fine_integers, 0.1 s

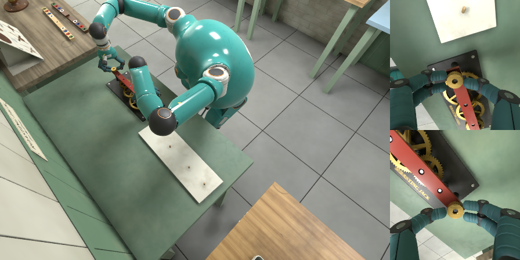R 469 -186 85, 0 1 -100, 96 -30 0, 27, tips 0 -23 129, 12 21 131, -12 21 131. L 365 88 85, 1 -1 -100, 100 -1 1, 27, tips 0 22 129, 12 -21 131, -12 -21 131. Base. Camera 412 799 956, -19 -47 -86, -92 39 0
46927,-18612,8506,-25226,-18611,-30,2657,0,-2253,12918,1151,2101,13061,-1151,2126,13091,36537,8823,8528,22247,22014,40,2656,0,2233,12910,1151,-2146,13100,-1151,-2119,13063,0,0,0

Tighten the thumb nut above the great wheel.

46927,-18606,8534,-20144,-24019,-16,2650,0,-2319,12918,1152,2027,13053,-1151,2136,13083,36571,8887,8580,16509,26606,87,2658,0,2303,12910,1151,-2156,13091,-1152,-2119,13051,-2,-1,-1
